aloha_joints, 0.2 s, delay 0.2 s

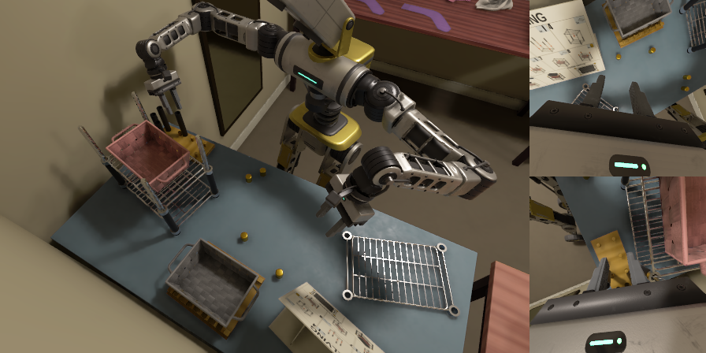R joints 95 82 -90 100 111 -83 -81, 409 -367 243, 8 37 -92, 98 12 13, 33. L joints 68 79 -43 116 93 -91 11, 417 335 329, 38 -17 -91, -43 -90 -1, 44. Torso joints 455. Base. Camera 733 463 986, -38 -42 -82, -71 70 -2
[1.188, 1.382, -0.746, 2.030, 1.621, -1.584, 0.188, 0.40, 1.656, 1.424, -1.576, 1.738, 1.935, -1.451, -1.410, 0.30, 0.455, 0.000, 0.000, 0.000]

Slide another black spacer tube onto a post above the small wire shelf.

[1.188, 1.382, -0.747, 2.030, 1.620, -1.585, 0.189, 0.40, 1.542, 1.449, -1.619, 1.515, 1.999, -1.560, -1.754, 0.30, 0.455, 0.000, 0.000, 0.000]
